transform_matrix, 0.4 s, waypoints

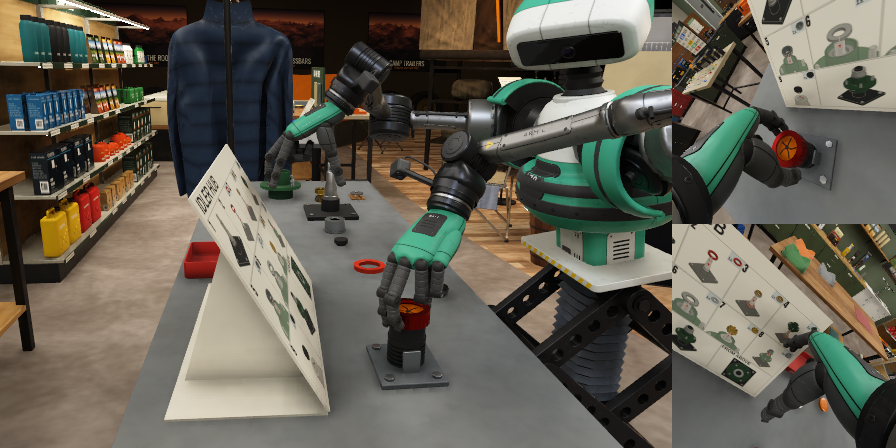R 555 7 1059, 0 0 -100, 100 0 0, 96, tips 15 -12 123, 23 106 124, 6 106 125, -10 40 66, -21 39 60. L 441 287 938, 0 0 -100, -75 -66 0, 63, tips 15 -8 125, 24 -85 125, 6 -86 125, -10 -40 63, -21 -39 57. Base. Camera 643 950 1249, -14 -95 -27, -99 14 2
right matrix: 0.000 1.000 -0.001 0.555 1.000 0.000 0.001 0.007 0.001 -0.001 -1.000 1.059; gripper: 0.096; thumb: 0.015 -0.012 0.123; index: 0.023 0.106 0.124; middle: 0.006 0.106 0.125; ring: -0.010 0.040 0.066; little: -0.021 0.039 0.060
left matrix: 0.656 -0.755 -0.003 0.441 -0.755 -0.656 -0.003 0.287 0.000 0.004 -1.000 0.938; gripper: 0.063; thumb: 0.015 -0.008 0.125; index: 0.024 -0.085 0.125; middle: 0.006 -0.086 0.125; ring: -0.010 -0.040 0.063; little: -0.021 -0.039 0.057
base: 0.000 0.000 0.000

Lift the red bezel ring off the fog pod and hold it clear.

right matrix: 0.000 1.000 0.000 0.555 1.000 0.000 0.000 0.007 0.000 0.000 -1.000 1.059; middle: 0.005 0.106 0.125
left matrix: -0.076 -0.997 0.005 0.444 -0.997 0.076 0.001 0.287 -0.001 -0.005 -1.000 0.937; gripper: 0.061; middle: 0.006 -0.085 0.125; ring: -0.010 -0.040 0.066; little: -0.021 -0.039 0.060
